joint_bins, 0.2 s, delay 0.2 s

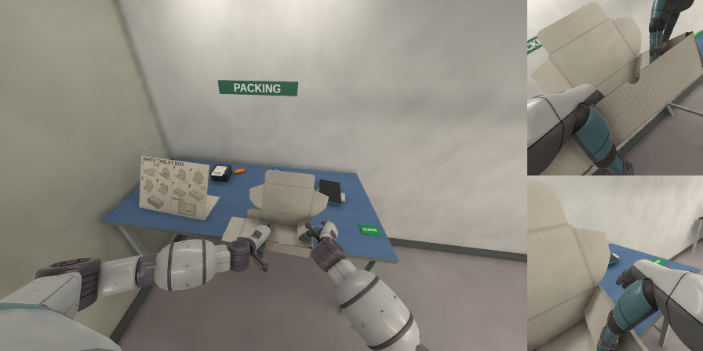R joints 30 26 -45 107 -11 -68 109, 689 -50 868, 46 45 -76, 74 -67 5, 119, tips 22 -9 151, 30 129 153, 6 131 154. L joints 37 49 -66 109 -15 -48 79, 626 160 792, 38 -6 -92, -91 13 -39, 116, tips 23 9 151, 30 -125 155, 6 -130 154. Torso joints 554. Base. Head 17 36. Camera 130 25 1551, 78 23 -58, 29 -96 0

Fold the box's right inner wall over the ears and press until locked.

128 128 128 128 128 128 128 253 126 128 128 128 128 128 128 128 128 128 128 128 128 128 128 128 217 128 128 128 128 128 128 128 128 129 128 128 128 128 128 128
